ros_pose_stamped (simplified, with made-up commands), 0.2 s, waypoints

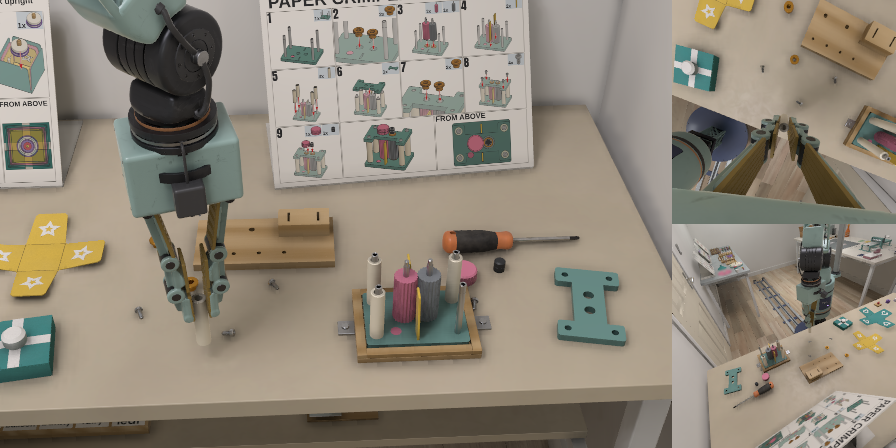R 475 -379 112, 0 0 -100, 26 -97 0, 17. Base. Camera -322 -510 869, 77 -3 -63, -5 -100 0
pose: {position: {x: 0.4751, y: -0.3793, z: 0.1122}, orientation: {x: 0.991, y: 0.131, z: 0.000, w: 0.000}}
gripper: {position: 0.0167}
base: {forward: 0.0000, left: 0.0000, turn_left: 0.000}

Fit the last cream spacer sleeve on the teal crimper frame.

pose: {position: {x: 0.4804, y: -0.4797, z: 0.1622}, orientation: {x: 0.991, y: 0.131, z: -0.002, w: -0.003}}
gripper: {position: 0.0091}
base: {forward: -0.0005, left: 0.0001, turn_left: 0.000}
